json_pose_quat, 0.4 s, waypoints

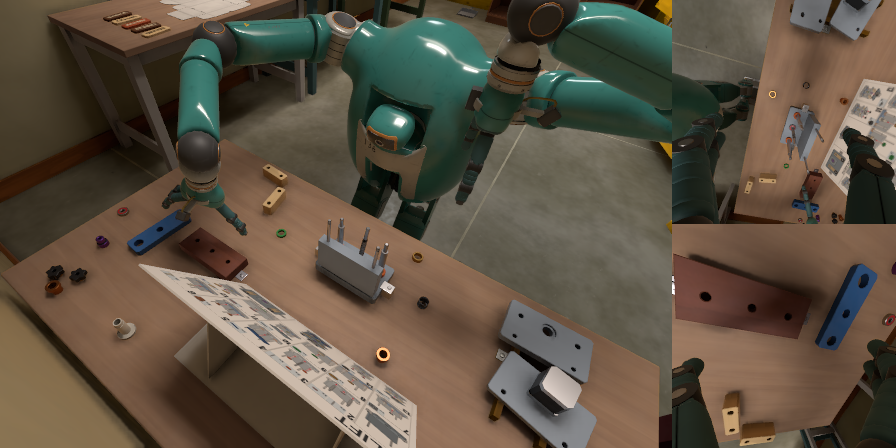R 549 -249 90, -3 -29 -96, 33 -91 26, 126, tips 0 -92 134, 12 91 136, -12 91 135. L 318 224 334, 1 0 -100, 98 22 1, 126, tips 0 75 145, 12 -74 147, -12 -74 147. Base. Camera 821 271 682, -56 -34 -75, -57 82 6
{"right": {"position": [0.549, -0.249, 0.090], "rotation": [0.140, 0.975, 0.166, -0.037], "gripper": 0.126, "thumb": [0.000, -0.092, 0.134], "index": [0.012, 0.091, 0.136], "middle": [-0.012, 0.091, 0.135]}, "left": {"position": [0.318, 0.224, 0.334], "rotation": [0.004, 0.626, 0.779, 0.000], "gripper": 0.126, "thumb": [0.000, 0.075, 0.145], "index": [0.012, -0.074, 0.147], "middle": [-0.012, -0.074, 0.147]}, "base": [0.000, 0.000, 0.000]}

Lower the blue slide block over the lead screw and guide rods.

{"right": {"position": [0.575, -0.304, 0.070], "rotation": [0.152, 0.893, 0.416, -0.083], "thumb": [0.000, -0.092, 0.135], "index": [0.012, 0.091, 0.135], "middle": [-0.012, 0.090, 0.136]}}
